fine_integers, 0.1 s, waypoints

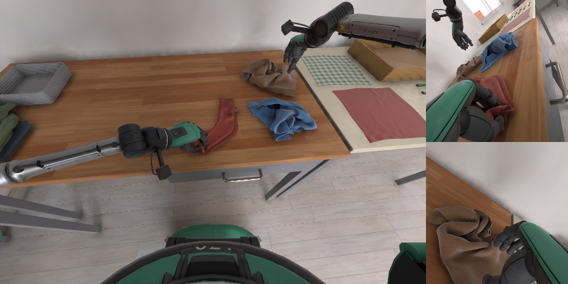R 730 -299 919, 8 -1 -100, 99 -8 9, 50, tips 15 15 125, 21 79 125, 4 79 125, -13 80 122, -28 82 110. L 412 48 813, 18 -23 -96, -54 79 -29, 3, tips 16 -42 121, 21 -59 124, 4 -60 124, -13 -59 122, -28 -61 109. Base. Head 0 49. Camera 137 0 1267, 55 0 -84, 0 -100 0
72960,-29889,91899,22549,20900,834,4972,1483,1459,12461,2124,7933,12539,408,7929,12525,-1284,7983,12199,-2769,8151,10964,41196,4769,81323,-8906,28765,-4227,279,1580,-4189,12083,2088,-5929,12419,405,-6007,12365,-1262,-5862,12173,-2801,-6068,10910,0,0,0,-7,8501

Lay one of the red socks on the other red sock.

72975,-29905,91891,22511,20872,724,4991,1491,1435,12460,2121,7952,12540,412,7934,12521,-1281,8001,12201,-2763,8106,10951,41349,4681,81125,-8885,28689,-4478,0,1675,-4638,11967,2070,-5423,12286,405,-5963,12354,-1262,-5779,12172,-2798,-5996,10921,8,-12,-1,-27,8477
